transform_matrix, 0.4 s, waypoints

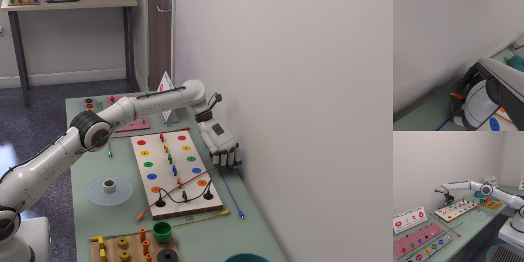R 814 232 3, 6 3 -100, 46 -89 0, 11, tips 24 43 155, 25 90 157, 9 61 104, -14 58 92, -31 57 82. Base. Camera 306 -1035 1002, 25 81 -53, 96 -28 4
matrix: 0.886 0.459 0.063 0.814 0.458 -0.888 0.034 0.232 0.072 -0.001 -0.997 0.003; gripper: 0.011; thumb: 0.024 0.043 0.155; index: 0.025 0.090 0.157; middle: 0.009 0.061 0.104; ring: -0.014 0.058 0.092; little: -0.031 0.057 0.082
base: 0.000 0.000 0.000

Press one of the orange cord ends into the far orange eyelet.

matrix: 0.870 0.459 0.180 0.811 0.450 -0.888 0.092 0.230 0.202 0.001 -0.979 0.000; thumb: 0.024 0.044 0.155; middle: 0.008 0.062 0.105; ring: -0.014 0.057 0.093; little: -0.030 0.055 0.084
